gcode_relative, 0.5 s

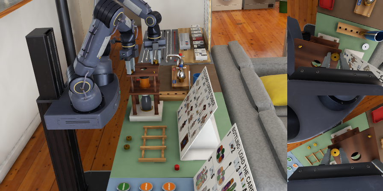R 252 32 285, 0 0 -100, 37 93 0, 27. L 370 145 285, 0 0 -100, 99 15 0, 27. Base. Camera 474 -1479 933, -10 88 -46, 99 7 -7

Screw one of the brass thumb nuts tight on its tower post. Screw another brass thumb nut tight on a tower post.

T1 G91 G1 X-0.1 Y0.3 Z-0.2 A0.0 B0.0 C-61.1 S18.3
T2 G91 G1 X0.0 Y0.0 Z0.0 A-0.1 B0.0 C-61.0 S18.2
